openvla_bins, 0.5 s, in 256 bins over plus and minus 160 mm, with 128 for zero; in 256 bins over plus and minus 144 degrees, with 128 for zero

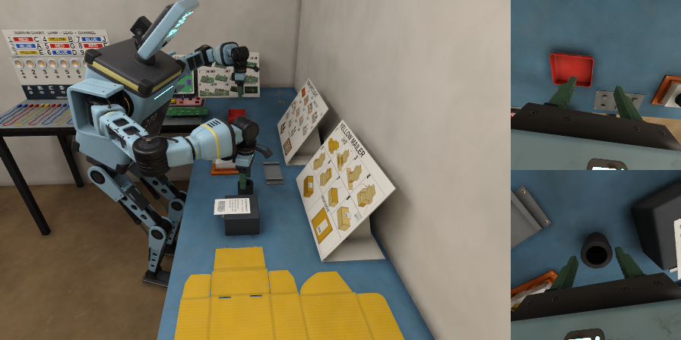R -36 37 1093, -2 84 55, -19 53 -82, 69. L -78 -406 1591, 0 84 55, -6 55 -84, 69. Base. Camera 700, 1 -84 -55

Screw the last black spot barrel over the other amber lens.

128 144 139 128 128 128 150 128 128 128 128 128 128 161 128 128 128
